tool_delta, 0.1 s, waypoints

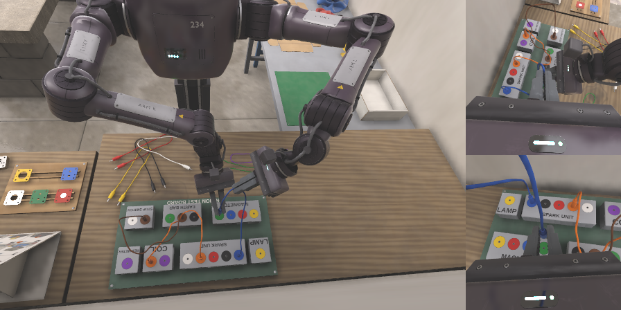R 22 719 217, 21 68 -70, -96 0 -29, 11. L 64 571 230, -69 71 -18, -25 0 97, 2. Base. Camera 1722, 8 87 49, 100 -9 0

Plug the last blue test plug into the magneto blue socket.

R501487501500500500489 L465481503500500500498 B500500500
